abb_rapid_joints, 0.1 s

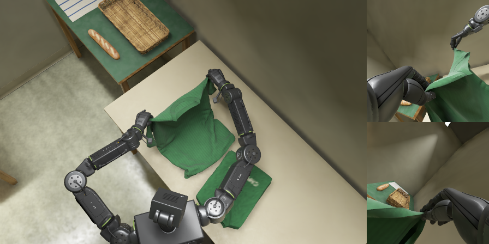R joints 82 52 -59 60 96 -32 -23, 740 -380 342, 63 19 -76, 72 22 65, 0, tips 12 36 106, 22 42 105, 3 42 107, -11 38 103, -23 40 92. L joints 115 30 -102 103 55 -39 76, 584 -41 343, 33 -37 -87, -80 38 -47, 0, tips 15 -32 104, 17 -43 106, 5 -40 106, -11 -38 102, -23 -75 92. Torso joints 689. Base. Camera -201 -64 2030, 39 -7 -92, -26 -97 -4
T_ROB_R: MoveAbsJ [81.7,52.1,-59.4,60.3,96.2,-32.3,-22.8], vmax, fine, tool0;
T_ROB_R: g_MoveTo 0.0;
T_ROB_R: Set_thumb [12.1,35.7,105.5];
T_ROB_R: Set_index [21.7,41.7,105.4];
T_ROB_R: Set_middle [3.4,42.4,107.1];
T_ROB_R: Set_ring [-10.5,37.7,102.6];
T_ROB_R: Set_little [-22.9,39.8,91.8];
T_ROB_L: MoveAbsJ [114.7,29.9,-102.2,103.3,54.9,-39.3,75.8], vmax, fine, tool0;
T_ROB_L: g_MoveTo 0.0;
T_ROB_L: Set_thumb [14.5,-32.5,104.4];
T_ROB_L: Set_index [17.2,-43.1,105.6];
T_ROB_L: Set_middle [4.8,-39.8,106.1];
T_ROB_L: Set_ring [-10.6,-37.6,102.2];
T_ROB_L: Set_little [-23.3,-74.8,91.8];
Set_torso [688.8];
Set_base [0.0,0.0,0.0];

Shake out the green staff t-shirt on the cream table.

T_ROB_R: MoveAbsJ [81.4,52.9,-59.4,61.3,96.2,-32.3,-22.4], vmax, fine, tool0;
T_ROB_R: Set_thumb [15.2,60.3,95.5];
T_ROB_R: Set_index [15.9,28.8,99.7];
T_ROB_R: Set_middle [4.2,33.3,102.0];
T_ROB_R: Set_ring [-10.5,38.6,102.6];
T_ROB_R: Set_little [-22.7,40.6,91.8];
T_ROB_L: MoveAbsJ [114.7,30.0,-102.0,103.9,54.4,-39.7,76.4], vmax, fine, tool0;
T_ROB_L: Set_thumb [14.9,-49.3,97.5];
T_ROB_L: Set_index [16.2,-31.9,101.3];
T_ROB_L: Set_middle [4.3,-32.7,102.2];
T_ROB_L: Set_ring [-10.6,-38.5,102.2];
T_ROB_L: Set_little [-22.7,-74.3,92.0];
Set_base [2.4,1.0,0.0];
